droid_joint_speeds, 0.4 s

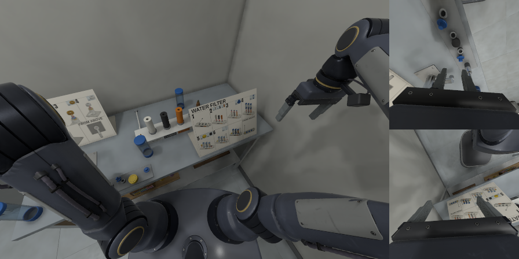R joints 34 -9 20 89 -16 95 -16, 315 -372 394, 0 0 -100, 0 100 0, 110. L joints -37 23 -97 127 11 27 16, 242 473 130, 2 24 -97, -98 19 3, 36. Torso joints 575. Base. Camera 45 -6 720, 59 -4 -80, -7 -100 0

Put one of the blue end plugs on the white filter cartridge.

[0.00, 0.00, 0.00, 0.00, 0.00, 0.00, 0.00, 0.00, 1.19, -0.07, 1.01, 0.03, 0.16, -0.46, -0.14, 0.70, 0.000, 0.000, 0.000, 0.000]
